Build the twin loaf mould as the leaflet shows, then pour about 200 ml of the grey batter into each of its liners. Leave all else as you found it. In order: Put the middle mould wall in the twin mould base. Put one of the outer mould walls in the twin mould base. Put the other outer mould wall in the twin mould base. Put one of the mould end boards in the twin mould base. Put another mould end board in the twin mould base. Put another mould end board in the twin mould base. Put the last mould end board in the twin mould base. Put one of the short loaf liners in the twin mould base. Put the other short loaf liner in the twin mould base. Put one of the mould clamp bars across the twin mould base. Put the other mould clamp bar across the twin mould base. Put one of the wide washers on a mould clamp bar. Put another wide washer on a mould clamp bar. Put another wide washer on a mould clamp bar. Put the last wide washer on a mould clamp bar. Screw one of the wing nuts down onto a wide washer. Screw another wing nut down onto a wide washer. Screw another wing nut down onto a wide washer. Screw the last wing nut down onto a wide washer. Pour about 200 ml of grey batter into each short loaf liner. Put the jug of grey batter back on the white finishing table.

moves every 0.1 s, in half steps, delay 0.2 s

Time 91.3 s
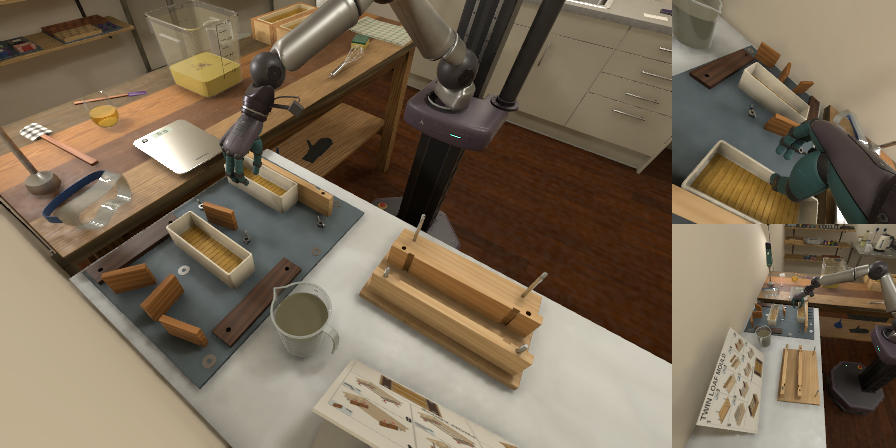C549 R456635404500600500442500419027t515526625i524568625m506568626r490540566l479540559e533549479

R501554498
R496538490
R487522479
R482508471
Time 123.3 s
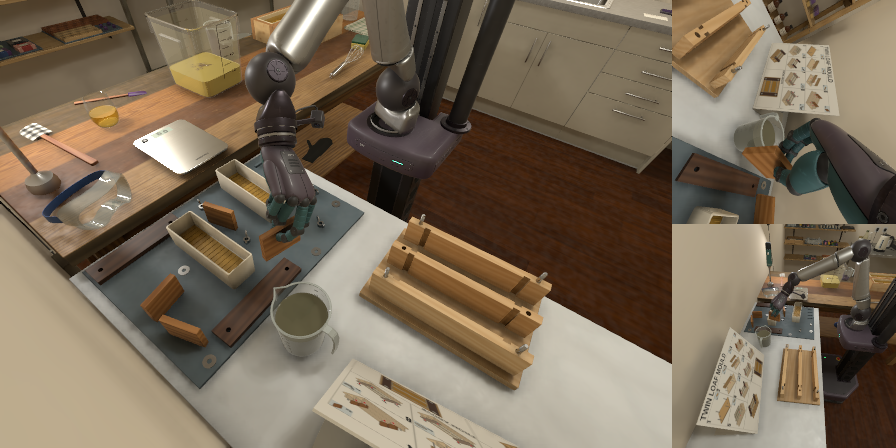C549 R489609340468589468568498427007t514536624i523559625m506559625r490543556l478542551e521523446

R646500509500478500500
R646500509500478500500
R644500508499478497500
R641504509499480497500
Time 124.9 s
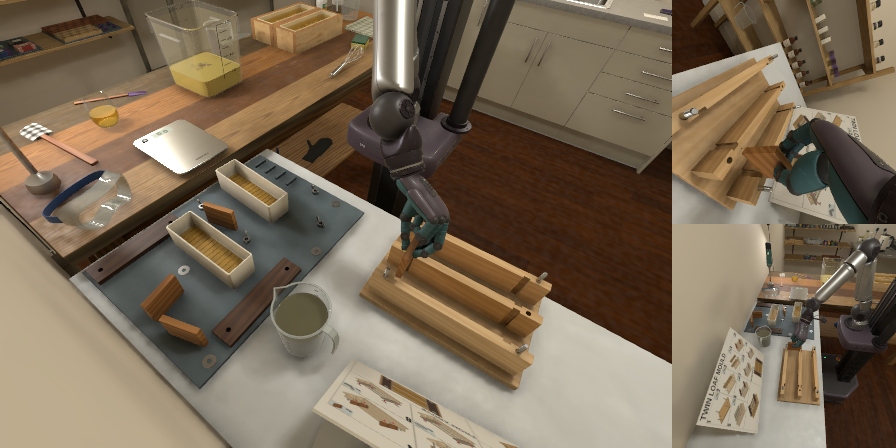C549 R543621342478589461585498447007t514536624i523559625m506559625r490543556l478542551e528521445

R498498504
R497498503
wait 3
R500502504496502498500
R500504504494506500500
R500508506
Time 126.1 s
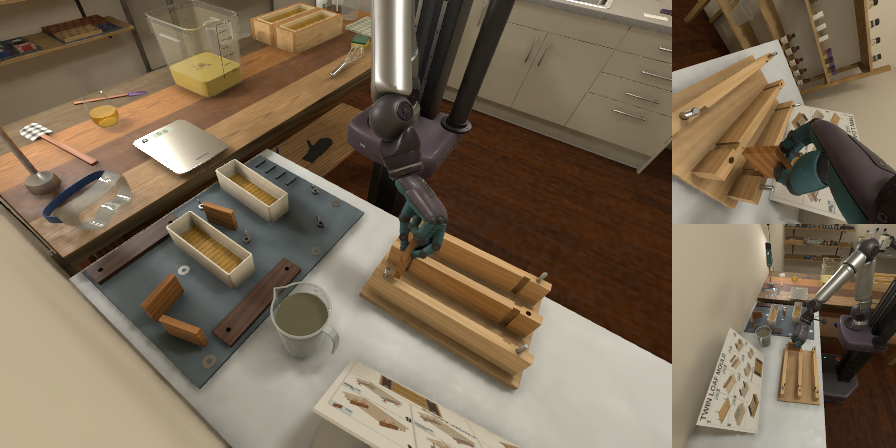C549 R543622343477588459584496445007t514536624i523559625m506559625r490543556l478542551e526521445

R501510503
R501508503
hold
hold
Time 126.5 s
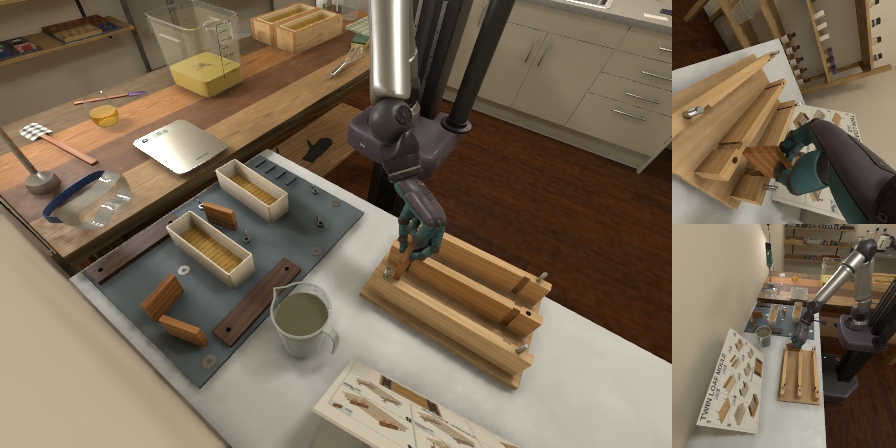C549 R543625343477588459583496445007t514536624i523559625m506559625r490543556l478542551e524522444

hold
hold
R499516502
R499532502t502511496
R498550504
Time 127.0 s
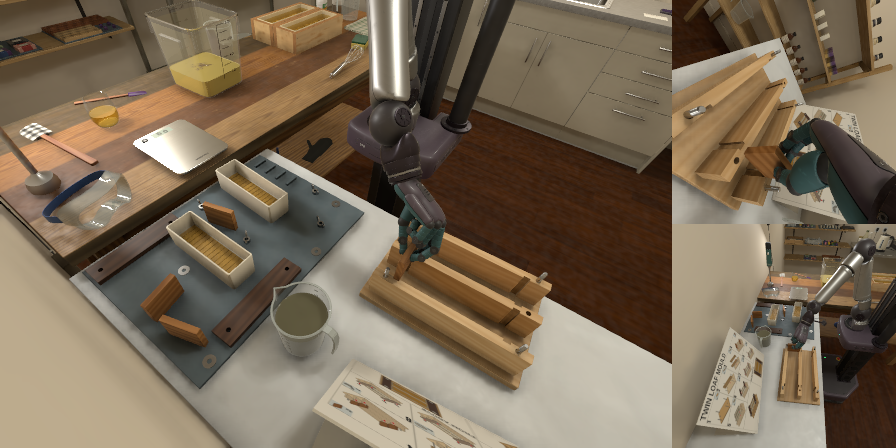C549 R543625343477588459583496445007t514536624i523559625m506559625r490543556l478542551e523522443

R498556504
R498554504
R501550503
R500540504
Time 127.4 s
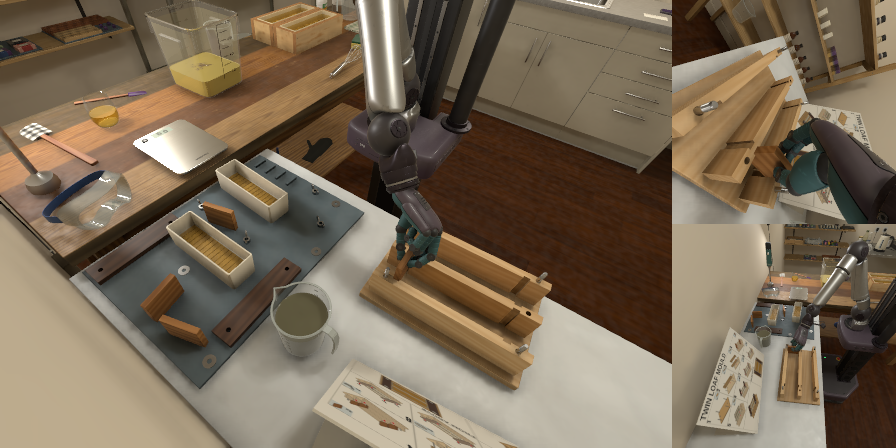C549 R543633343477588459583496445007t514536624i523558625m506559625r490543556l478542551e513527439

R500530504
hold
R499508502
R499502502
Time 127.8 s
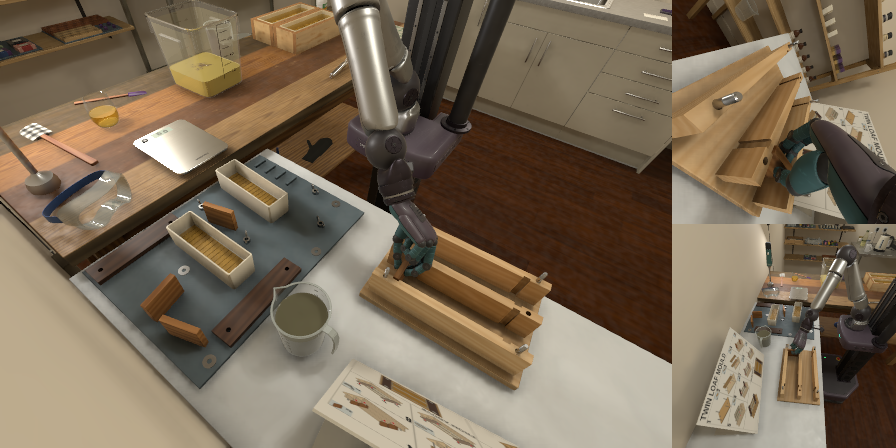C549 R543639343477588459583496445007t514536624i523559625m506559625r490543556l478542551e505533436

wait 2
Rt501506499i500497499m500497499
Rt500500501i500499500m500499500
Rt500498500i500502500m500502500
Rt500497499i500504500m500504500
Rt500497499
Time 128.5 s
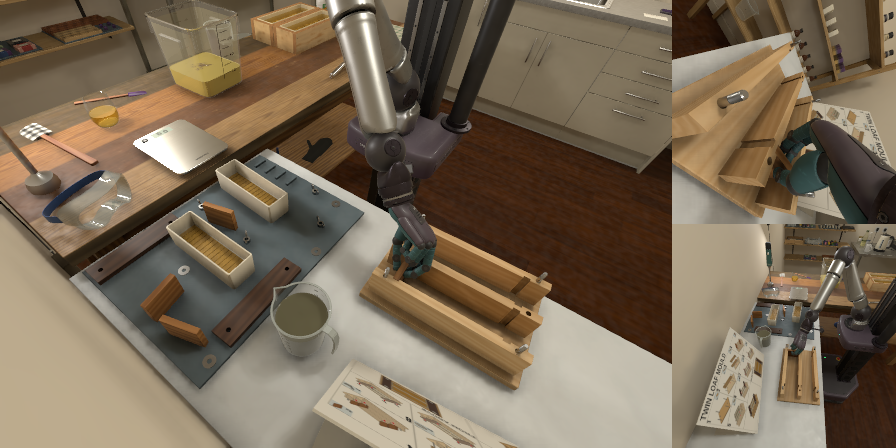C549 R543640343477588459583496445010t514534625i523559625m506560625r490543556l478542551e504533436

Rt500497500r500500501
Rt501497500m500501500r500499502l500499501
Ri500501500m500501500r500498506l501498505
Rt501498500r500499504l500499504
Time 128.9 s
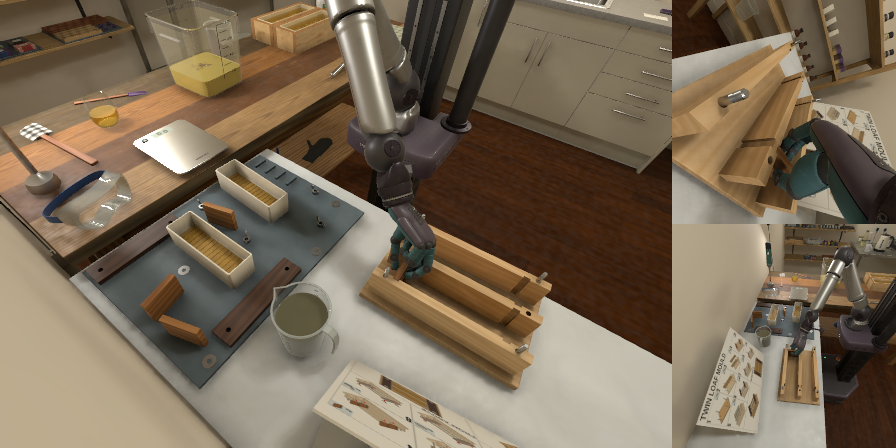C549 R543640343477588459583496445016t514531624i523563625m506563625r490542557l478541551e504533436

Rt500499501i500501501l500499503
Rr500498503l501498503
Rm501501500r500498504l501499503
hold
Rr500500502l500500501
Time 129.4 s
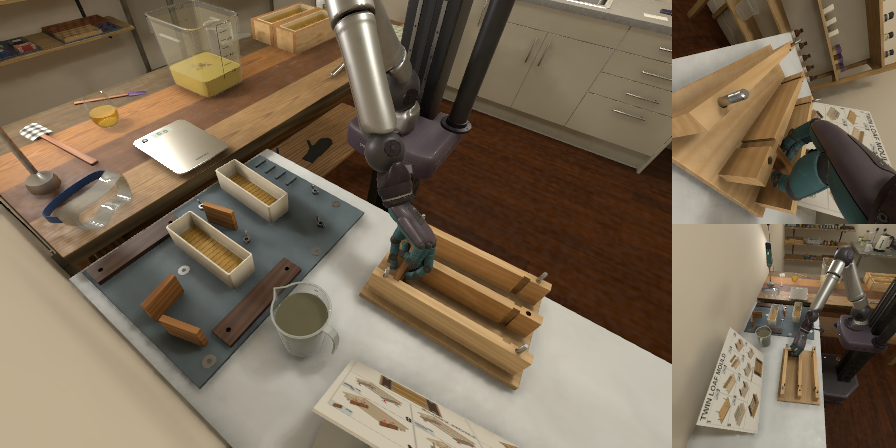C549 R543640343477588459583496445019t515529625i523564626m506564625r490540562l479538557e504533436

Rl500500501
R499484502t500498500i500502500m500502501r500501501l500500501
R497456503r500501501
R487422501501504498500m500501500
R471394501503510497500
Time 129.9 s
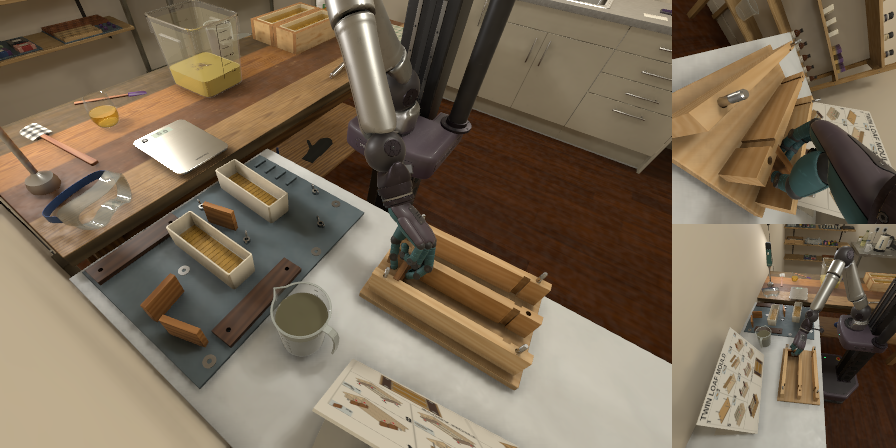C549 R543639343477588459583496445021t515529625i523564626m507565625r490540565l478539559e505533436

R444392500506520496500
R412410498509530493500
R383438499510538491500
R366464498511544489500
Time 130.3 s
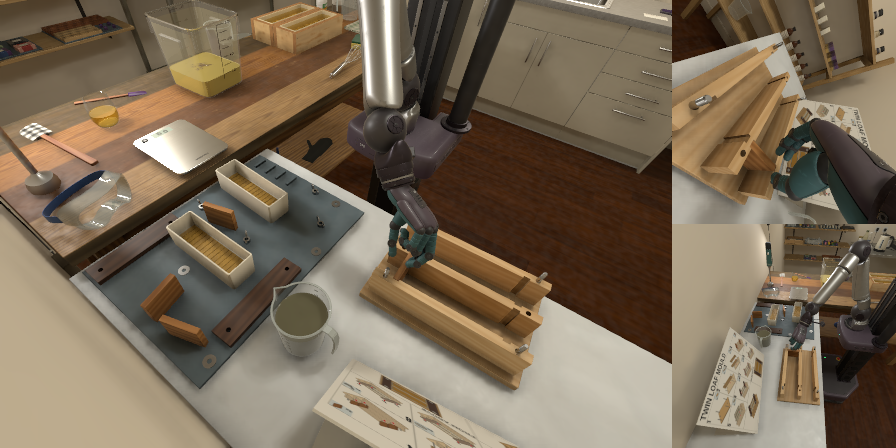C549 R537624342476589462580496440023t515527625i523566626m507566625r490540566l478539559e526521445

R358482503512548488500
R355492509512550488500
R354498517512550486500
R355498526512550486500
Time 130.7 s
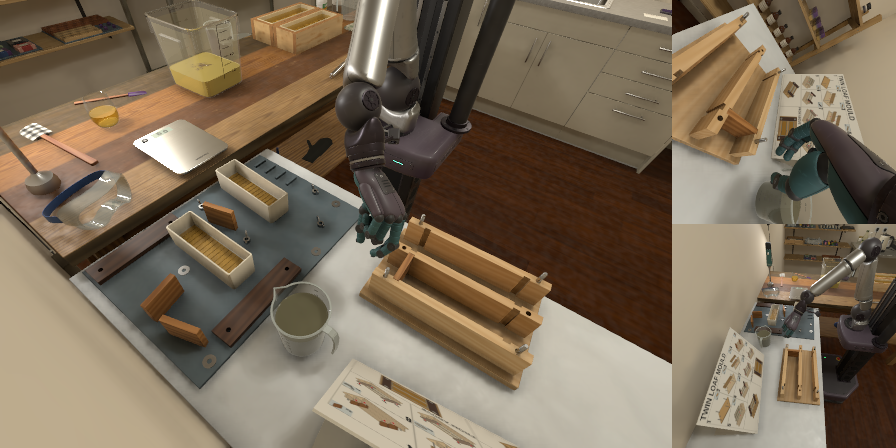C549 R520619342474592472566496425023t515527625i523566626m507566625r490540566l478539559e528520446

R355498535511550485500
R357498542509552484500
R360498550507552483500
R363498558507552483500e485506494
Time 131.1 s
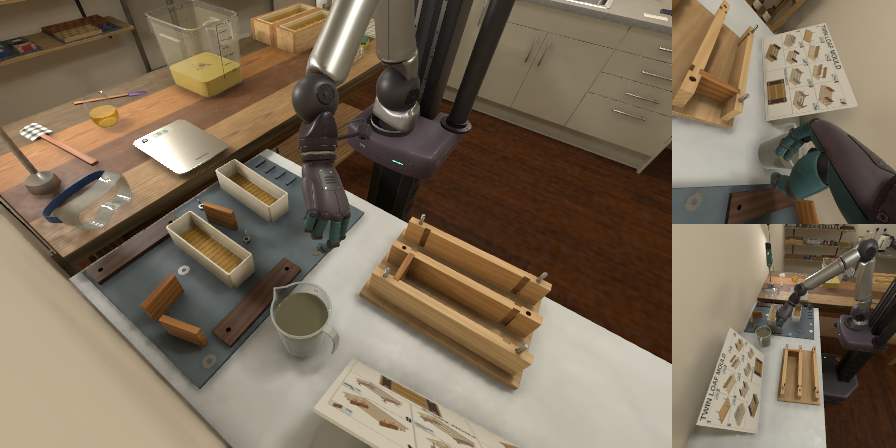C549 R497619345476596485543497410023t515527625i523566626m507566625r490540566l478539559e526521444

R368498566505552483500e484506496
R371498574502550484500e484506498
R375498580502550484500e481506503
R379498588501550483500
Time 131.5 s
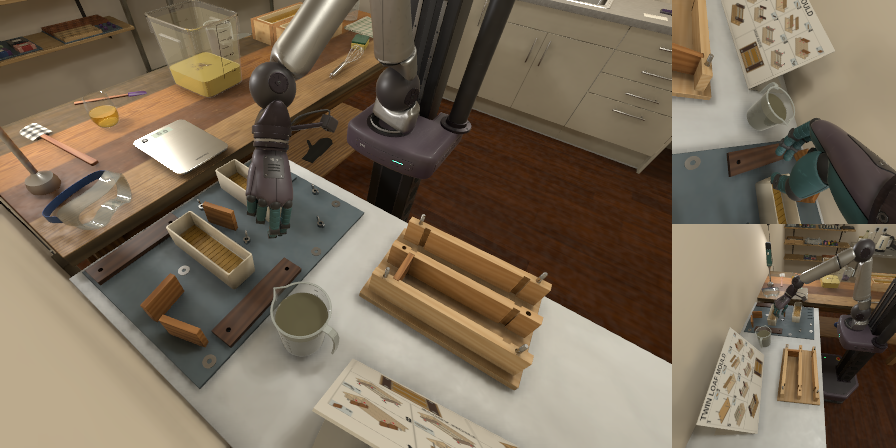C549 R476619354483598495516498401023t515527625i523566626m507566625r490540566l478539559e523523443

R385500595501550483500
R389506599499548482500
R403524592500542485500
R421552575498534488500
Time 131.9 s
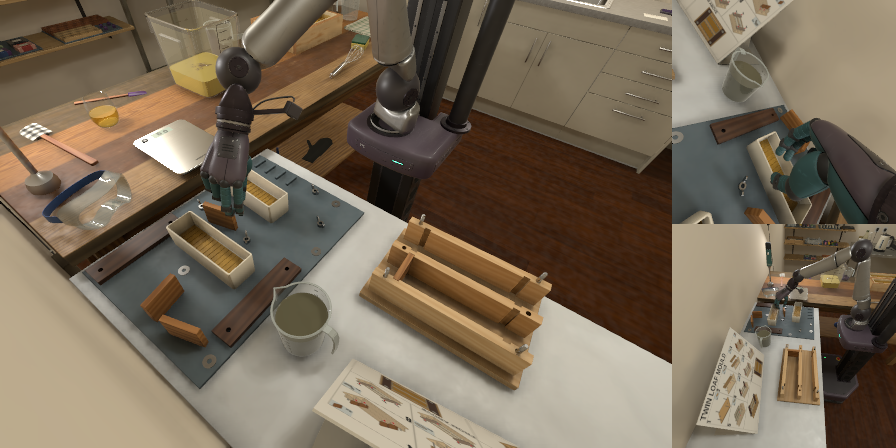C549 R455619369493600500486499401023t515527625i523566626m507566625r490540566l478539559e518524445

R445574553499524491500
R469582533500514496500
R487566516
R497540507
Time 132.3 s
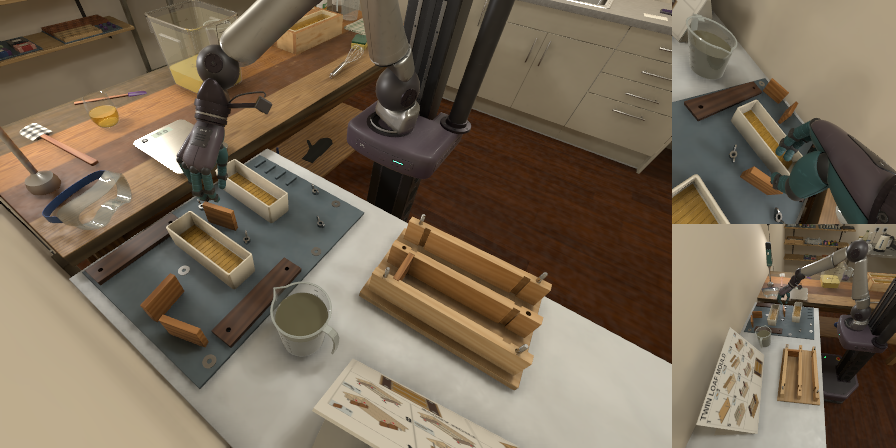C549 R443627380500600500468500405023t515527625i523566626m507566625r490540566l478539559e511527445

R500518504
hold
hold
hold
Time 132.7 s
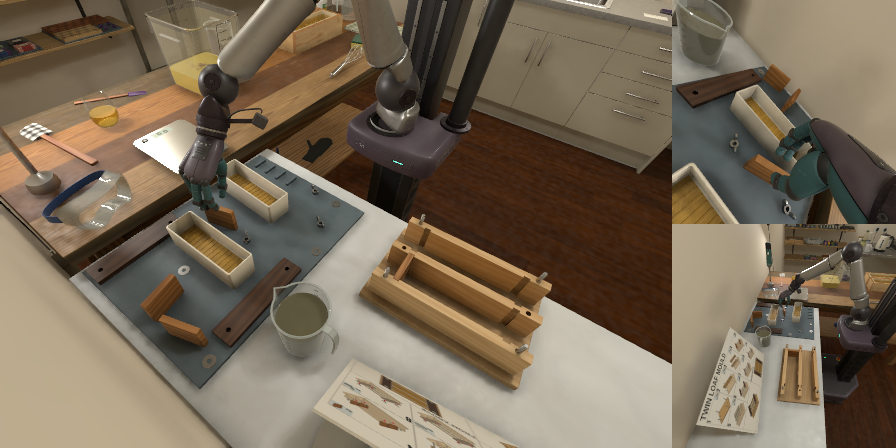C549 R442634381500600500466500406023t515527625i523566626m507566625r490540566l478539559e508529445

hold
hold
hold
R503498499
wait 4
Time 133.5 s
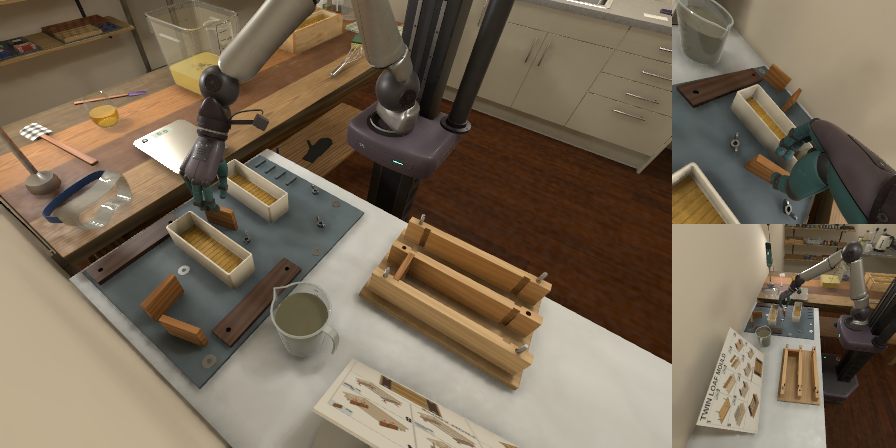C549 R442634381500600500466500406023t515527625i523566626m507566625r490540566l478539559e508529445

R496506505500502500500
R491512505
R489524506
R492532503
R497538503
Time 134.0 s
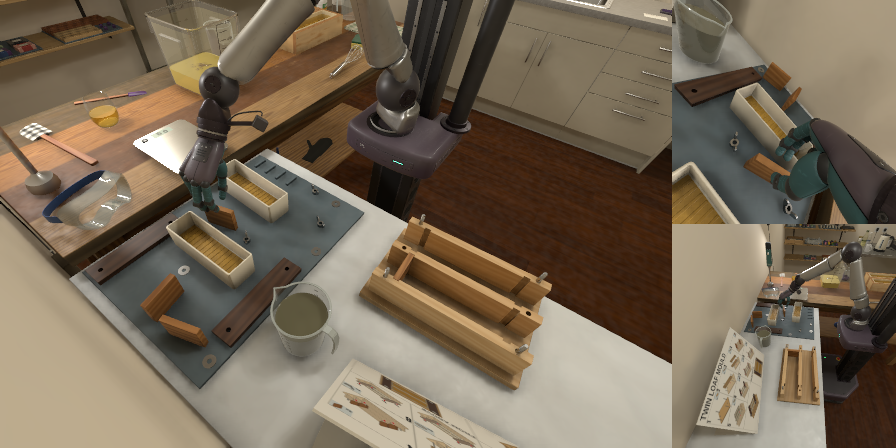C549 R441635381500600500466500406023t515527625i523566626m507566625r490540566l478539559e507529444

R499538502
R501526503
hold
hold
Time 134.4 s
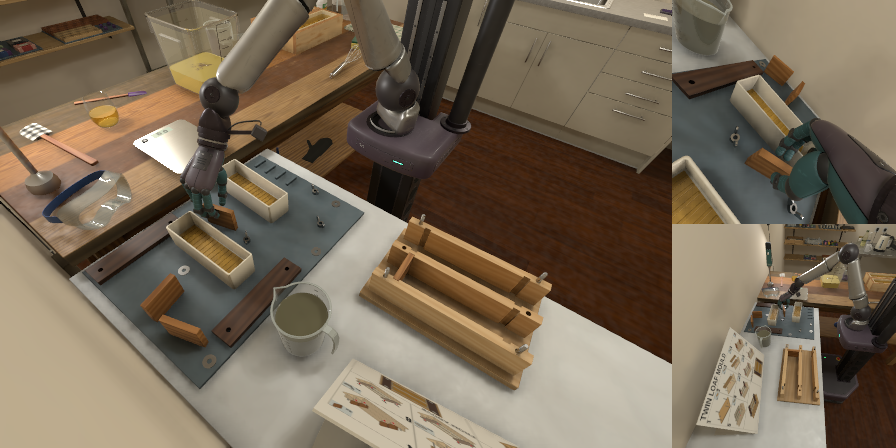C549 R440641381500600500466500406023t515527625i523566626m507566625r490540566l478539559e503532444

hold
hold
Rt500506500i500494500m500495500
hold
Rt500506500i500493500m500495500
